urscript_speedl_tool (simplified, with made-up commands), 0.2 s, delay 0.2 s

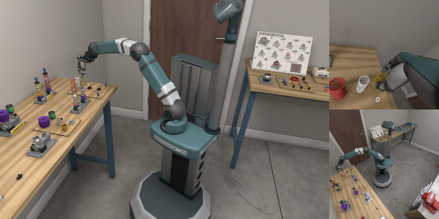R -500 716 1480, -22 97 -15, -56 0 83, 20, tips 15 22 124, 16 71 126, 7 44 74. Base. Camera 790, 3 54 84, 100 -6 0

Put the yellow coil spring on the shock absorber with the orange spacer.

speedl(in_tool([-0.004, -0.004, 0.007, 0.00, 0.00, 0.00]), a=5)
rq_move(226)
set_thumb([0.000, 0.000, 0.000])
set_index([0.004, -0.010, 0.000])
set_middle([0.000, 0.000, 0.000])
set_base([0.000, 0.000, 0.00])
